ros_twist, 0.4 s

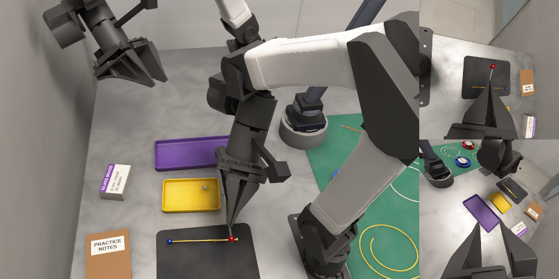R 304 -42 159, -41 65 -64, 58 73 36, 40. L 214 252 99, 34 47 -81, 94 -20 27, 2. Camera 303 583 635, -11 -68 -72, -99 16 0

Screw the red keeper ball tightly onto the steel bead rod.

right_twist: {linear: {x: 0.000, y: 0.000, z: 0.000}, angular: {x: 0.00, y: 0.00, z: 0.00}}
right_gripper: {position: 0.040}
left_twist: {linear: {x: 0.009, y: 0.017, z: -0.016}, angular: {x: -0.20, y: 0.01, z: 0.69}}
left_gripper: {position: 0.000}
